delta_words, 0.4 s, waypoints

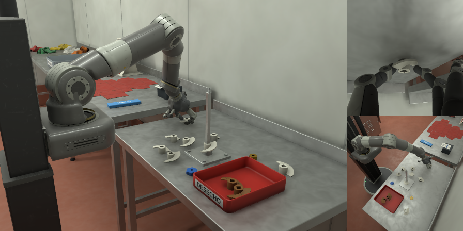R 57 579 1602, 29 82 50, -80 -7 59, 43, tips 0 -34 176, 30 121 161, 0 32 178, -30 124 157. Camera 610, 0 33 94, 100 1 0

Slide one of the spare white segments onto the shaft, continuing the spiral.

R right 0 close 31t500515500i500504496m500484500r500500500
